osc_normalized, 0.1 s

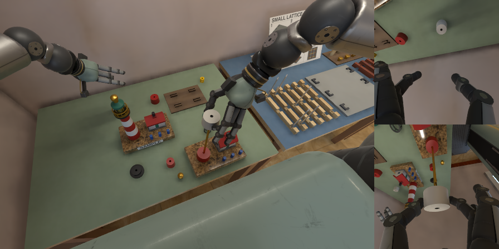R 361 -197 1120, 2 56 -83, -100 9 3, 44, tips 0 -32 144, 23 80 145, 0 30 146, -23 78 145. L 763 116 1031, 51 -24 -83, 39 92 -2, 61, tips 0 40 145, 23 -98 133, 0 -39 147, -23 -95 135. Base. Head -21 57. Camera 120 -26 1530, 50 -19 -84, -36 -93 0

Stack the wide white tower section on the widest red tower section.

[0.002, 0.000, -0.033, 0.000, 0.000, 0.000, 0.53, 0.000, 0.000, 0.000, 0.000, 0.000, 0.000, 0.000, 0.000, 0.000, 0.000, 0.000, 0.000, 0.000, 0.000, 0.000, 0.000, 0.000, 0.000, 0.04, 0.000, 0.000, 0.000, 0.000, 0.000, 0.000, 0.000, 0.000, 0.000, 0.000, 0.000, 0.000, 0.000, 0.000, 0.000, 0.000, 0.000]
